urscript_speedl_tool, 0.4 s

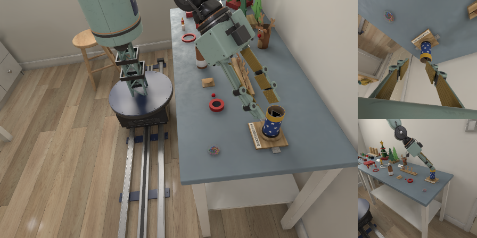R 168 469 434, 47 75 -47, 70 1 72, 64. Base. Camera 628, -10 75 65, 99 14 0

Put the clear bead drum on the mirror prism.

speedl(in_tool([0.136, -0.180, -0.025, 0.14, 0.01, 0.17]), a=5)
rq_move(163)
set_base([0.000, 0.000, 0.000])
